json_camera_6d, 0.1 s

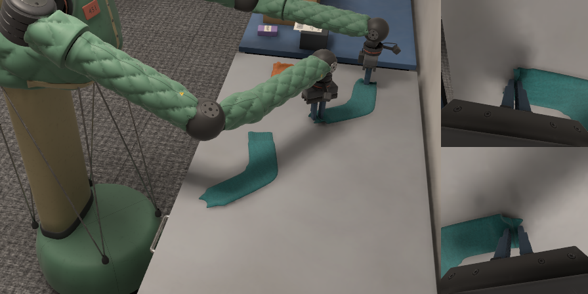R 333 -109 1917, 2 78 63, -95 21 -24, 16. L 551 -250 2089, 1 78 63, -28 60 -74, 5. Base. Camera 1919, -1 -78 -63
{"right": {"position": [0.333, -0.109, 1.917], "rotation": [0.321, 0.592, -0.739, -0.947, 0.213, -0.240], "gripper": 0.016}, "left": {"position": [0.551, -0.250, 2.089], "rotation": [0.959, 0.173, -0.226, -0.284, 0.604, -0.744], "gripper": 0.005}, "base": [0.000, 0.000, 0.000]}

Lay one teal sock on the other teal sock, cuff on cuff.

{"right": {"position": [0.335, -0.107, 1.919], "rotation": [0.320, 0.591, -0.740, -0.947, 0.211, -0.241], "gripper": 0.008}, "left": {"position": [0.549, -0.245, 2.090], "rotation": [0.958, 0.175, -0.225, -0.285, 0.605, -0.744], "gripper": 0.006}, "base": [0.000, 0.000, 0.000]}
